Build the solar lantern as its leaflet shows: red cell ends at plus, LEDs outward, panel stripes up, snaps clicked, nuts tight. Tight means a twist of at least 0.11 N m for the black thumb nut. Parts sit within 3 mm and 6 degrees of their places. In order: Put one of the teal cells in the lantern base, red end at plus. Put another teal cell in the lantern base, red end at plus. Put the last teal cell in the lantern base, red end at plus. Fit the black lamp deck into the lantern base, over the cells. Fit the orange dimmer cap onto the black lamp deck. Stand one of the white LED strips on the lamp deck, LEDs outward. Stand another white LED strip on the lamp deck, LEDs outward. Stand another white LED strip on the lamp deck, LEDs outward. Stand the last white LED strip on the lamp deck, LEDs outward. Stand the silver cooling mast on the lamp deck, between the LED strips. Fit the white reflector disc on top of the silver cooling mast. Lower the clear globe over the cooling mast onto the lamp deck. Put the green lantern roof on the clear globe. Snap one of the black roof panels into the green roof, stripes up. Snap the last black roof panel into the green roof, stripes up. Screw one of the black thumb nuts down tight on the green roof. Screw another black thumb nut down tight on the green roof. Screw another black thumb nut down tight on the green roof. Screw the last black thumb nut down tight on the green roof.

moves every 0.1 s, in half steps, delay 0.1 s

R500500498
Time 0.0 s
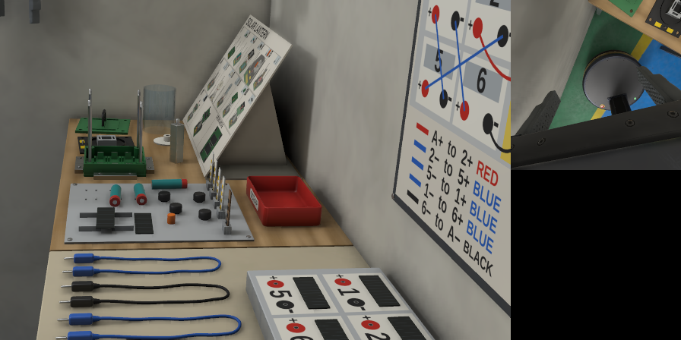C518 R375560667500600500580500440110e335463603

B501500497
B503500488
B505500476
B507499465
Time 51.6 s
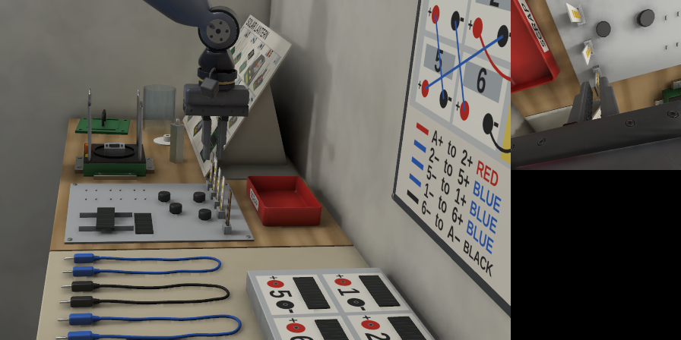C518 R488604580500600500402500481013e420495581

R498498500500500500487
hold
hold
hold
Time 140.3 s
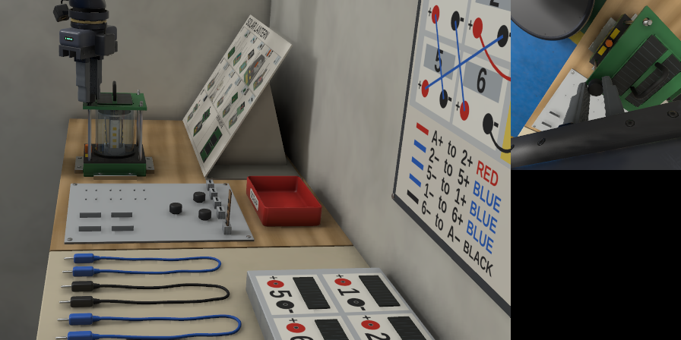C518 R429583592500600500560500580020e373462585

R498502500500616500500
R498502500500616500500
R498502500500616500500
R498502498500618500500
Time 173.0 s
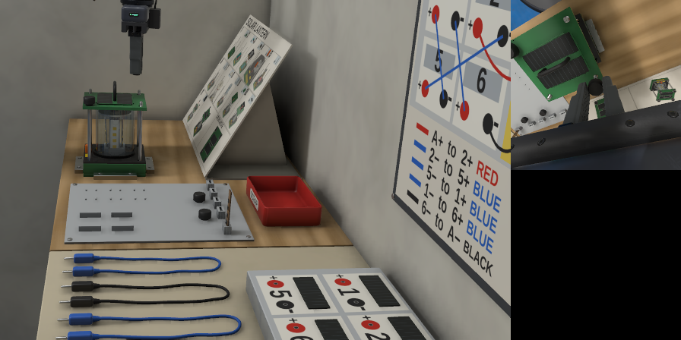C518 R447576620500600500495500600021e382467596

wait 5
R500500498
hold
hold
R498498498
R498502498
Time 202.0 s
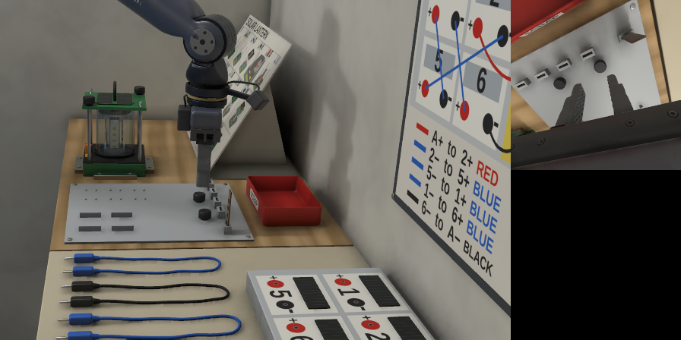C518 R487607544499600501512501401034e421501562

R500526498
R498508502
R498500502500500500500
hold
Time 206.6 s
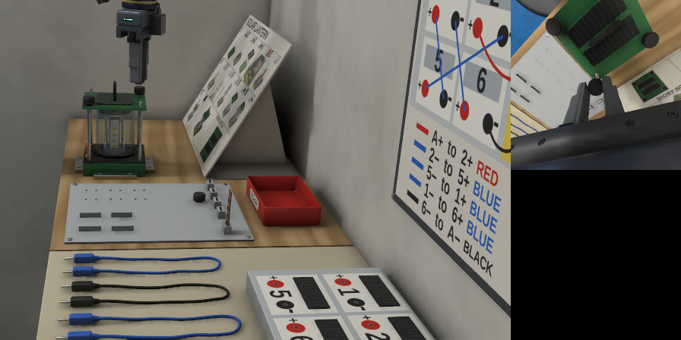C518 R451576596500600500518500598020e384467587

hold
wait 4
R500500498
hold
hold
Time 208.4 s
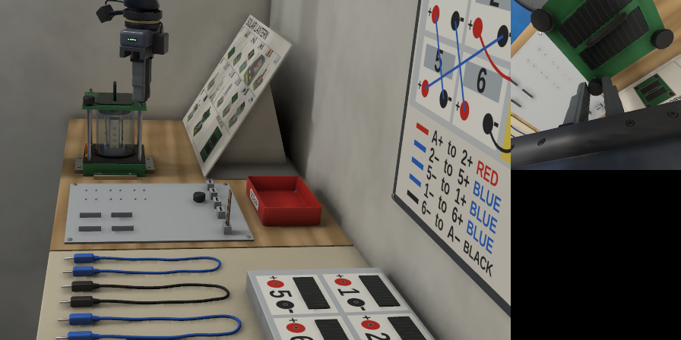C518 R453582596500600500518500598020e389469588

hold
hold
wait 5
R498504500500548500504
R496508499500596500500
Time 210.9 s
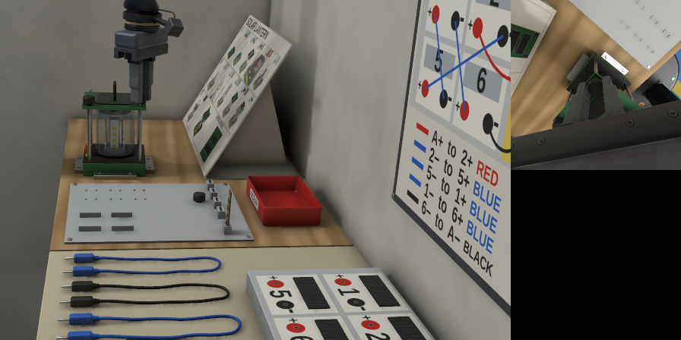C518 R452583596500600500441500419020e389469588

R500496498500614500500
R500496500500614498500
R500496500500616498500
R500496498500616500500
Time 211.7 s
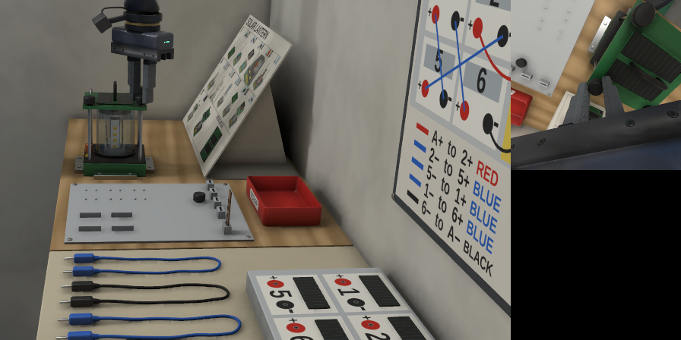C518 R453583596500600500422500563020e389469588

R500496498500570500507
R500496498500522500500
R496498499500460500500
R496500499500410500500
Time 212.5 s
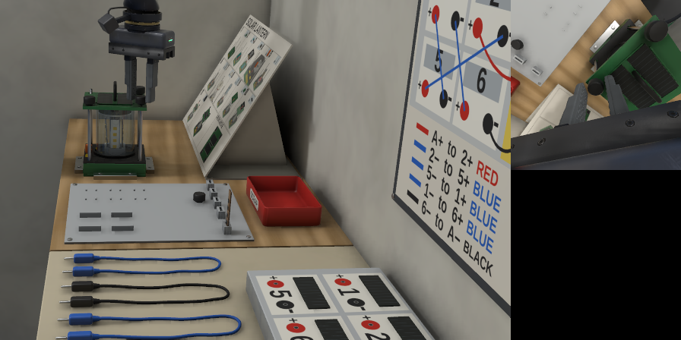C518 R453583596500600500401500511027e389469588

R498500500500384500500
R498500500500384500500
R498500498500382500500
R500498500500384500500
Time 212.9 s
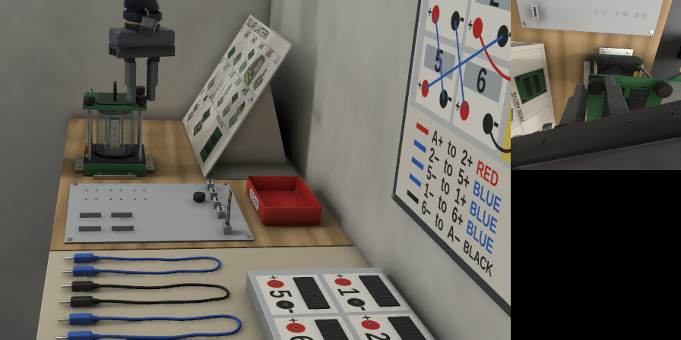C518 R453583596500600500420500439027e389469588

R500498500500382500500
R498498500500382500500
R498500498500382500500
R498500498500384500500
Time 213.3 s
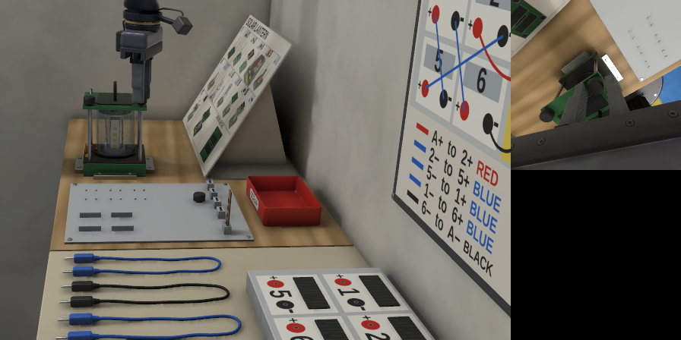C518 R453583596500600500507500400027e389469588

R500500500500384500500
R498498500500384500500
R498498500500382500500
R498498500500382500500
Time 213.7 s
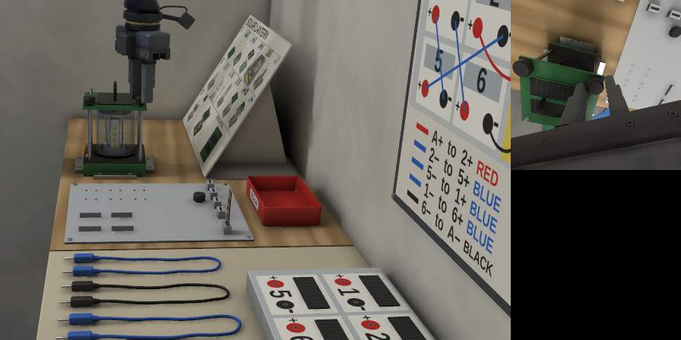C518 R453583596500600500574501433027e389469588

R500500500500384500500
R498500500500384500500
R498500498500382498500
R498498498500382498500
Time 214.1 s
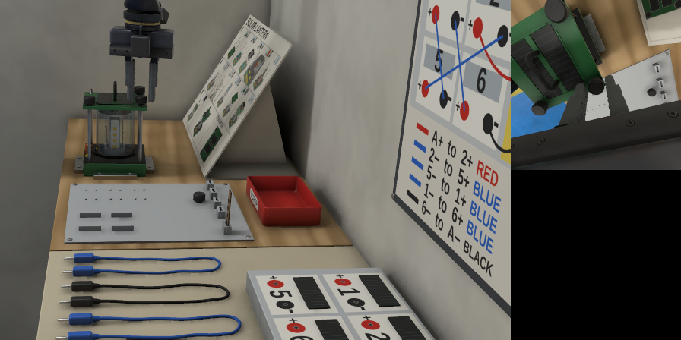C518 R453583596500600500597500526027e389469588

R498498498498384500500
R498498500498392500487
R500500500500428500500
R500500498500476500500
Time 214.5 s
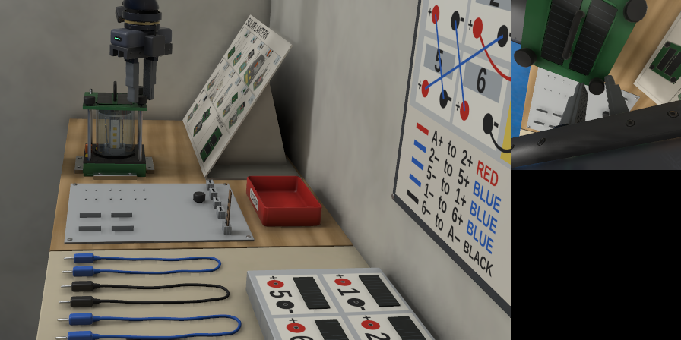C518 R453583596500600500555500584021e389469588

R498500498500540500500
R498500498500592500500
R498500498500614500500
R498500498500616500500
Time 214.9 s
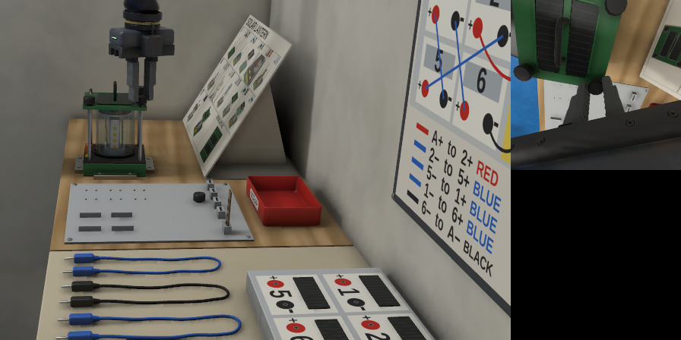C518 R453583596500600500589500545021e389469588

R498500498500618500500
R498500498500618500500
R498500498500618500500
R498500498500618500500
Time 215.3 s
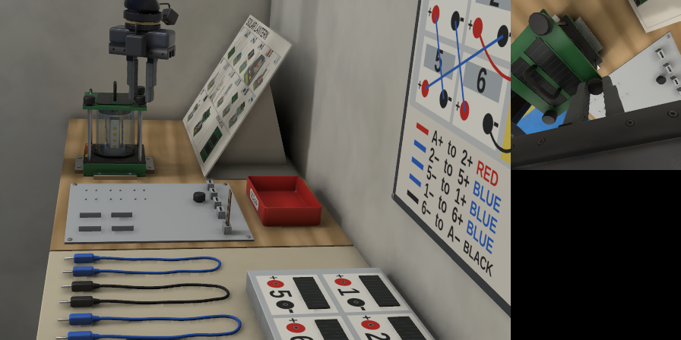C518 R453583596500600500595500469020e389469588

R498500498500616498500
R498500498500618498500
R498500498500616500500
R498500498500618500500
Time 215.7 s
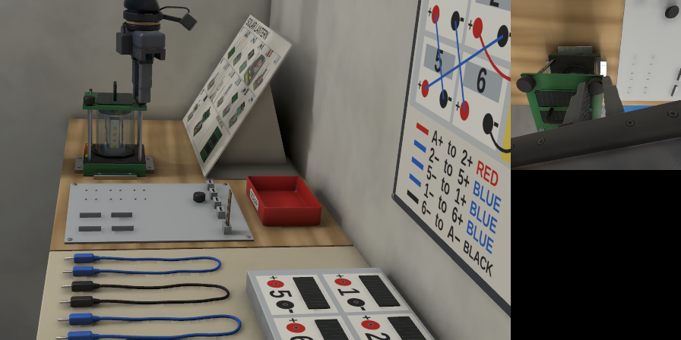C518 R453583596500600500538500407020e389469588

R498500498500618500500
R498500498500618500500
R498500498500618500500
R498500498500616500500
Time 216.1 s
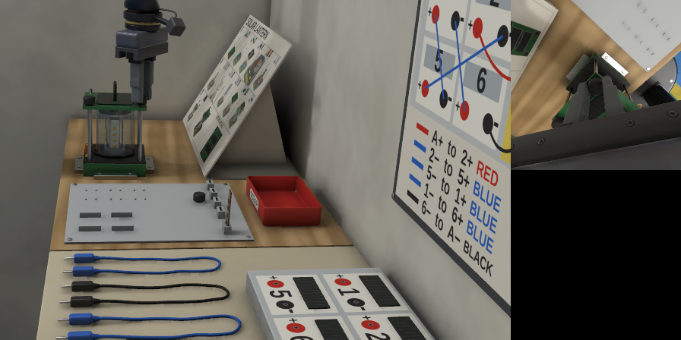C518 R453583596500600500453500412020e389469588

R498500498500618500500
R498500498500618500500
R498500500500616500500
R498500500500618498500
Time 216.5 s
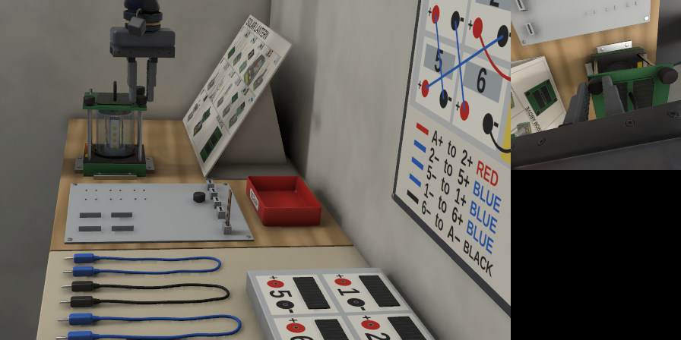C518 R453583596499600500400499490020e389469588

R498500500500618498500
R498500498500618500500
R498500498500618500500
R498500498500610498510
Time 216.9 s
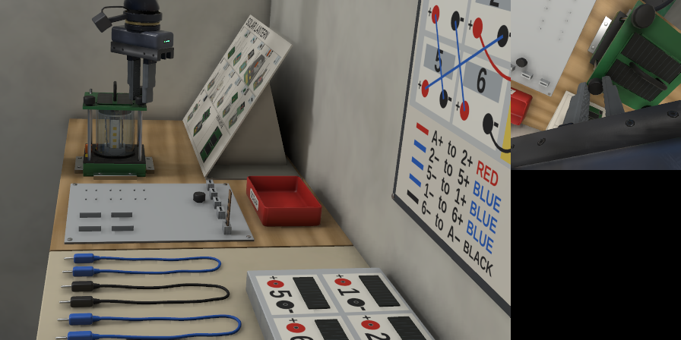C518 R453583596500600500429500571020e389469588

R498500498500572500507
R500498500500530500500
R500498500500508500500
hold
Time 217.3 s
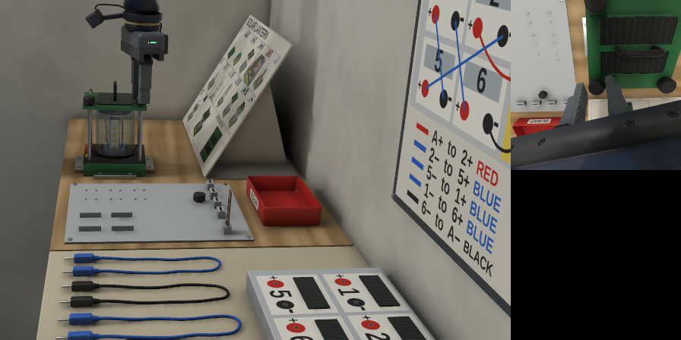C518 R453583596500600500456500590027e389469588

hold
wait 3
R498500500500450500500
R498500500500402500500
R500498500500384500500
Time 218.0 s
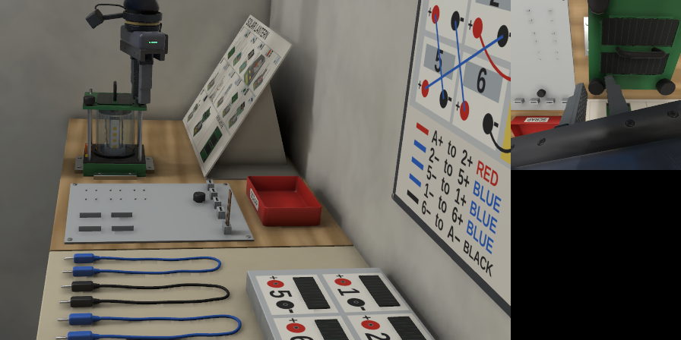C518 R452583596500600500436500576027e389469588

R500498498500384500500
R500500498500382500500
R498500498500384500500
R498498500500384500500
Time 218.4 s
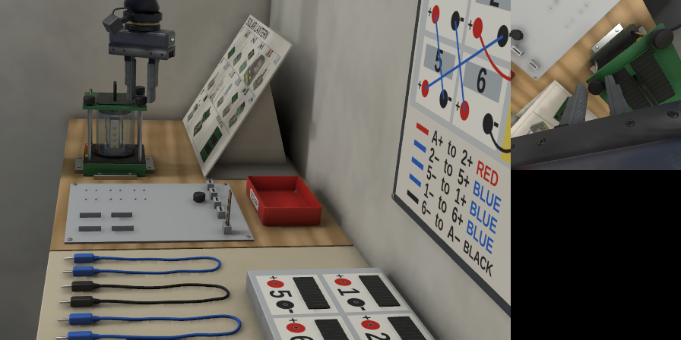C518 R453583596500600500400500500027e389469588

R498498500500384500500
R500500500500384500500
R500500500500382500500
R500498500500382500500
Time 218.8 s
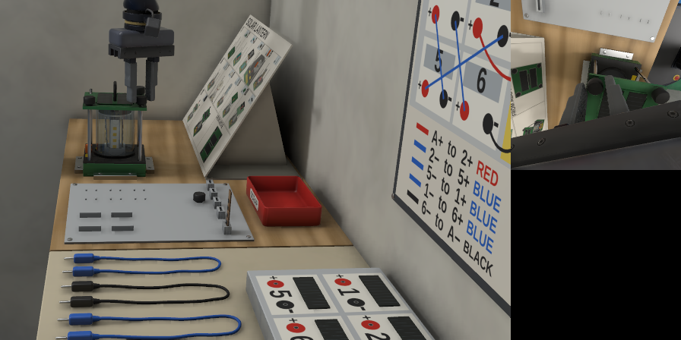C518 R453583596500600500436500423027e389469588

R498498500500384500500
R498498498500384500500
R498500498500384500500
R500500500500382500500
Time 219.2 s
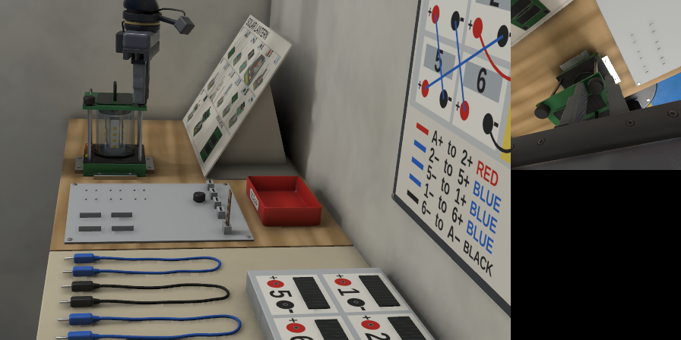C518 R453583596500600500507500400027e389469588

R498500500500382500500
R498498500498382500500
R498498500498382500500
R500498500500382500500
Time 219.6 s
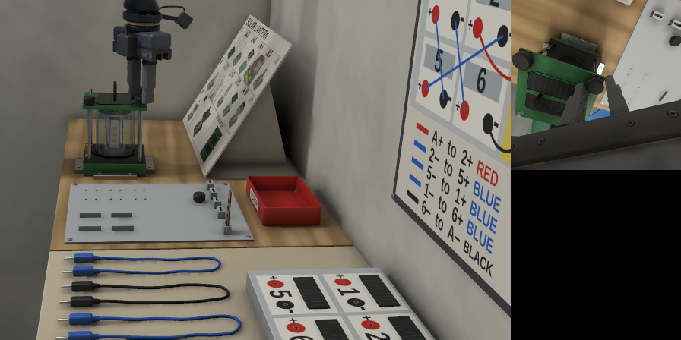C518 R453583596500600500587500451027e389469588

R498500498500384500500
R498500498500382500500
R498498500500382500500
R500498500500382500500
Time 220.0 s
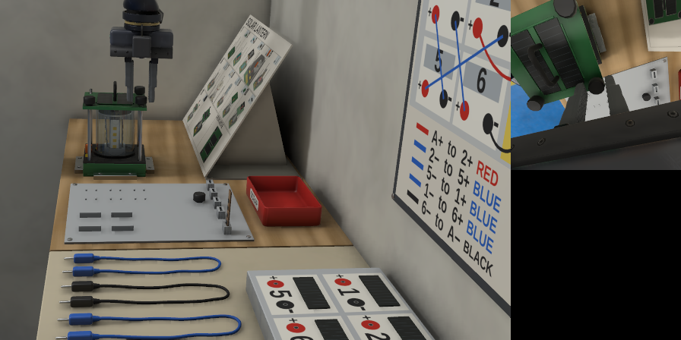C518 R453583596500600500593500536027e389469588

R498500498500392500487
R498500498500430500500
R498500500500478500500
R498498500500540500500
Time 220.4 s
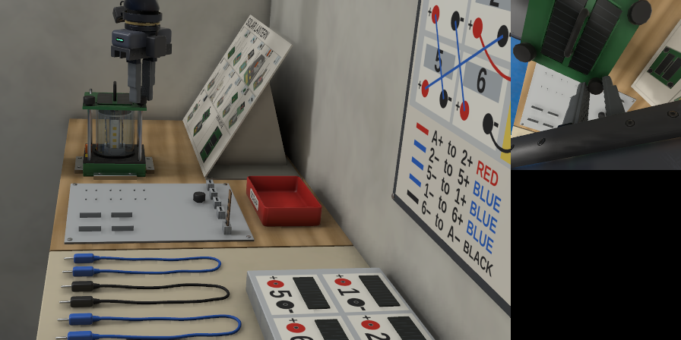C518 R453583596500600500555500584021e389469588

R498500500500590500500
R498500500500614500500
R498498500500618500500
R498498500500616500500
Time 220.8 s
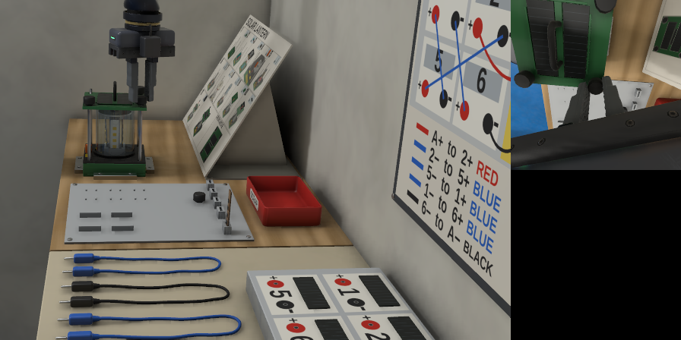C518 R453583596500600500594500534021e389469588

R498500498500616500500
R498500498500616500500
R498500498500618500500
R500500498500618500500
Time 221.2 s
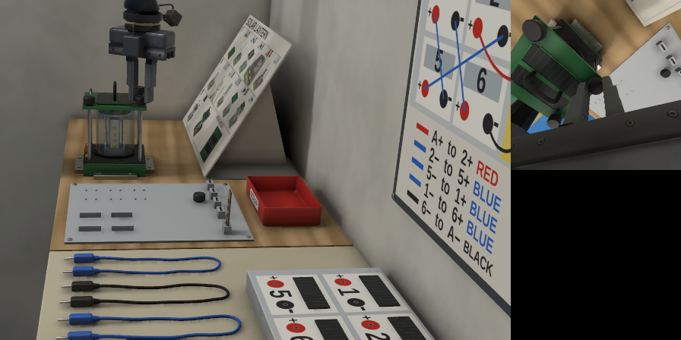C518 R453583596500600500587500450021e389469588

R500498498500618500500
R500498498500618500500
R500498498500616498500
R500500498500616498500
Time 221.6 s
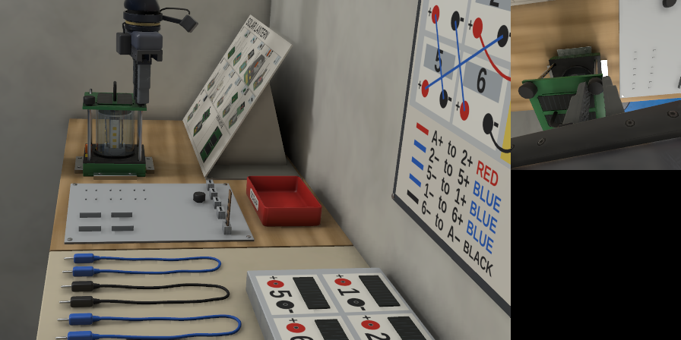C518 R453583596499600500516500401021e389469588

R500500498500616500500
R498498498500618500500
R498498498500618500500
R498498498500618500500
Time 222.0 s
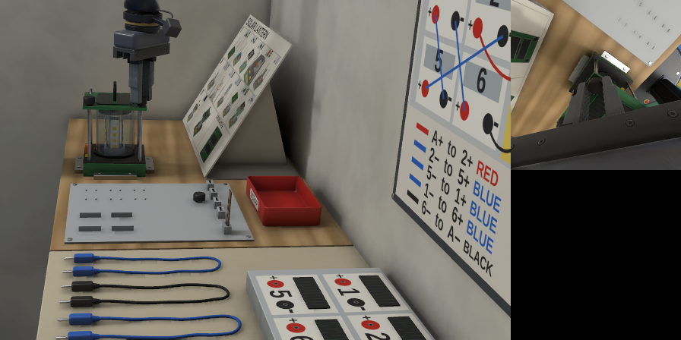C518 R453583596500600500435500424021e389469588

R498500498500616500500
R498500498500618500500
R498500498500618500500
R498500498500618500500
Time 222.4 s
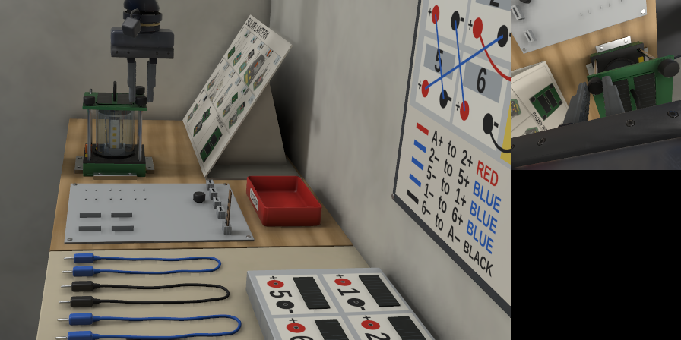C518 R453583596500600500400500501021e389469588

R498500498500618500500
R498500498500616500500
R498498498500610500510
R498498498500572500507
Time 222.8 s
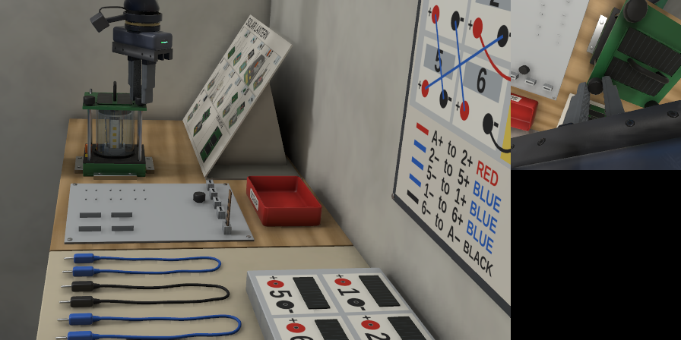C518 R453583596500600500436500577021e389469588

R498500498500524500500
R498500500500460500500
R500498500500408500500
R500498500500386500500
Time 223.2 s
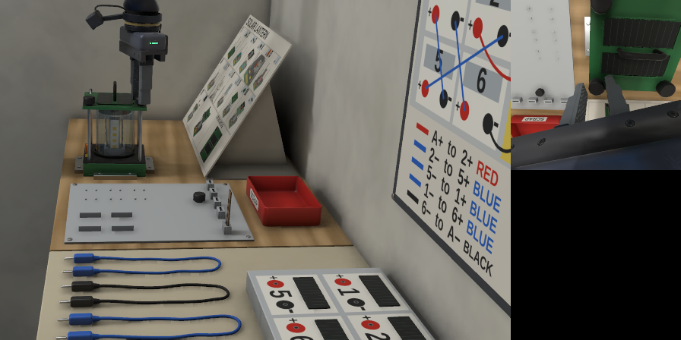C518 R452583596499600500436499577028e389469588

R500500500500384500500
R498500500500382500500
R498498498500382500500
R498498498500382500500
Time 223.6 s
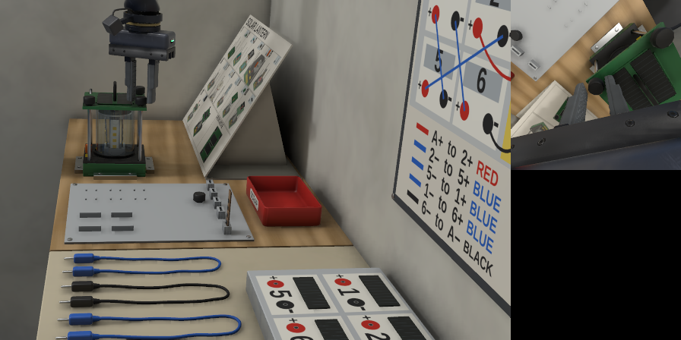C518 R453583596499600500400499500028e389469588

R500498498500382500500
R500500500500384500500
R500500500500384500500
R498500500500384500500
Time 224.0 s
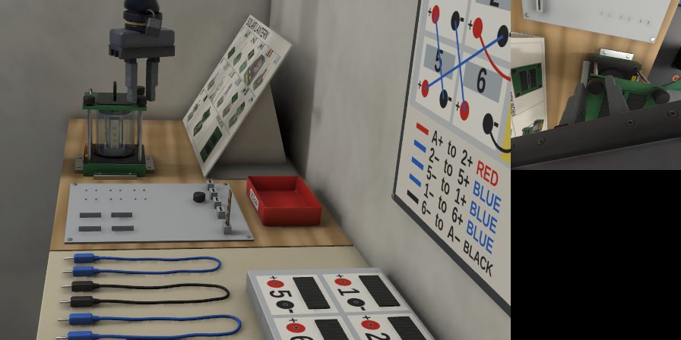C518 R453583596500600500436500423028e389469588

R498498500500382500500
R498498500500384500500
R498498500500384500500
R498500500500382500500
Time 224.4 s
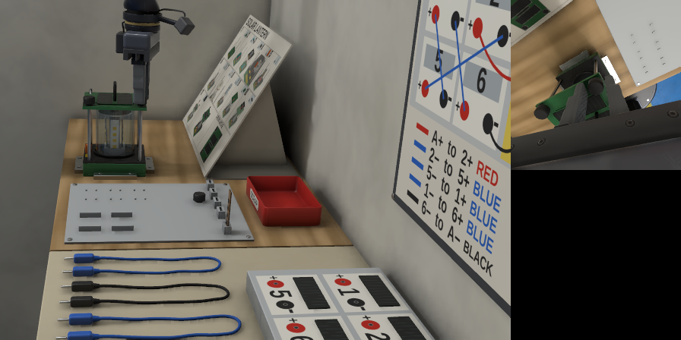C518 R453583596500600500507500400028e389469588

R500500498500384500500
R500500498500382500500
R498498500500382500500
R498498500500382500500
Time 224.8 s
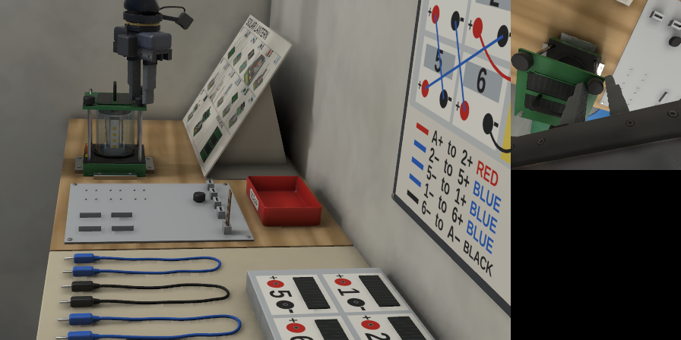C518 R453583596500600500587500451028e389469588

R498498500498382500500
R498500498498384500500
R498500500500384500500
R498500498500384500500
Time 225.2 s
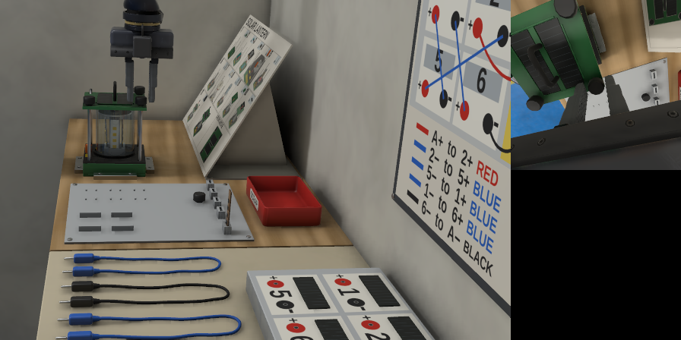C518 R452583596500600500594500535028e389469588

R498498498500390500487
R500498498500430500500
R500498500500470500500
R498498498500490500500
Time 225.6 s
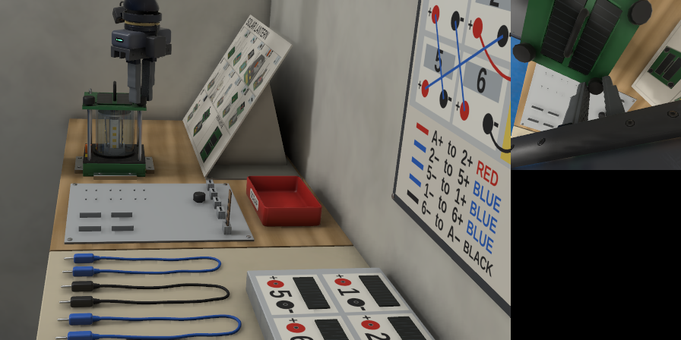C518 R453583596500600500553500585020e389469588

hold
hold
hold
hold
R498498500500550500500
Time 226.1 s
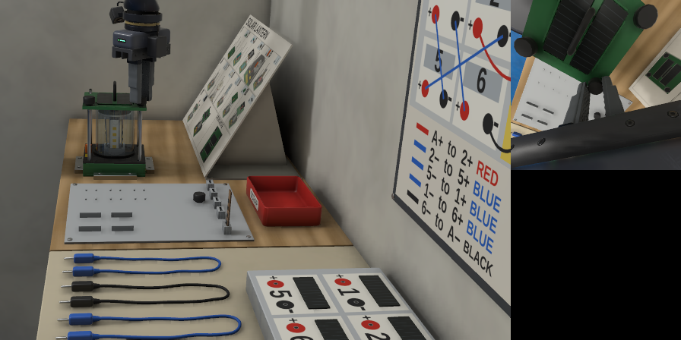C518 R453583596500600500551500586020e389469588

R498500500500598500500
R498500500500616498500
R498498500500616498500
R498498498502616500500
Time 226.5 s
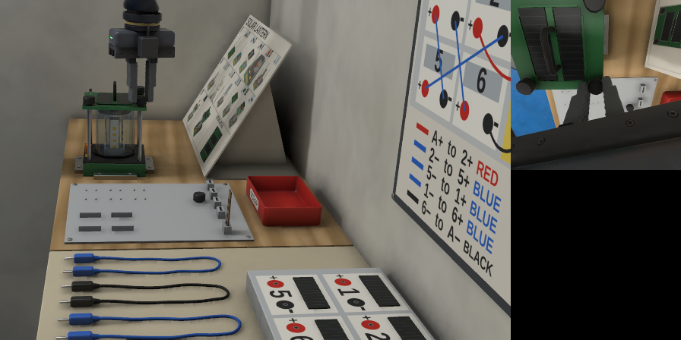C518 R453583596500600500597500524020e389469588

R500500498502618500500
R500500498500616500500
R500500498500616498500
R500498498500616498500
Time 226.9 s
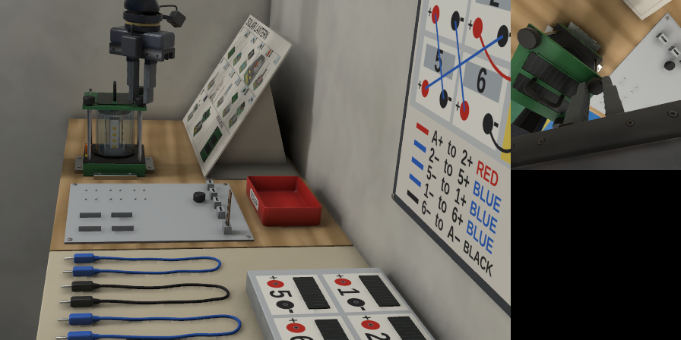C518 R453583596499600500586501450020e389469588

R500498498500618500500
R500498498500618500500
R500498498500616500500
R500500498500616500500
